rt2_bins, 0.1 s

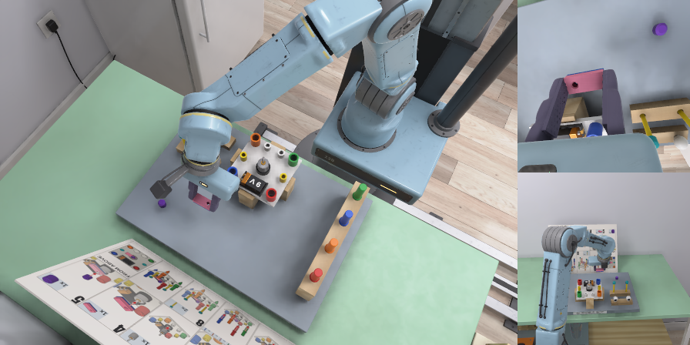R 537 -221 124, 38 -1 -92, 1 -100 2, 39. Camera 713 26 852, -35 -20 -91, -51 86 1

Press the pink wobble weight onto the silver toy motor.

0 112 134 134 128 128 128 255
